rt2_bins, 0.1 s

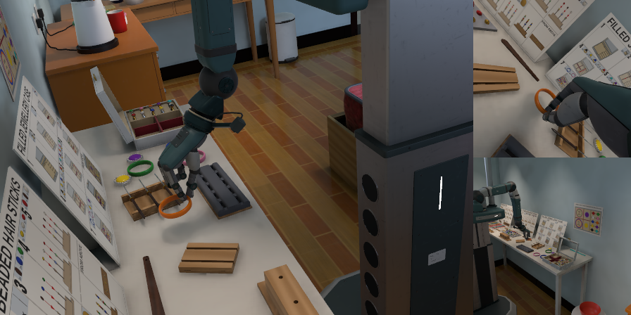R -23 510 71, 0 1 -100, -13 99 1, 0, tips 15 40 125, 17 54 126, 6 45 63. Base. Camera -919 632 615, 85 -23 -47, -33 -94 -14

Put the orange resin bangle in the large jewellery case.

0 145 123 131 125 128 119 255 128 128 128 128 128 128 128 128 128 128 128 128
